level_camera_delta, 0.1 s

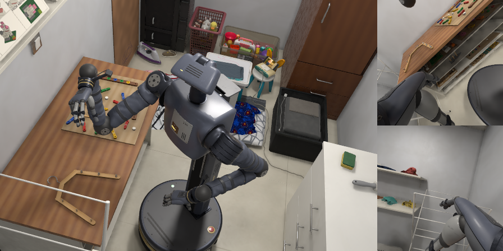R -266 1096 959, 28 68 -68, -34 -59 -73, 96, tips 15 -12 123, 24 105 124, 6 106 125, -10 40 66, -21 39 60. L 128 1586 898, 0 100 0, 94 0 -35, 96, tips 15 12 123, 21 -106 124, 4 -106 125, -13 -107 122, -28 -104 102. Base. Camera 1622, 8 74 66, 99 -11 0

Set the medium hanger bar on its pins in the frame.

R457540537494513495500t500500500i500500500m499500500r500500500l500500500 L500500500 B500500500
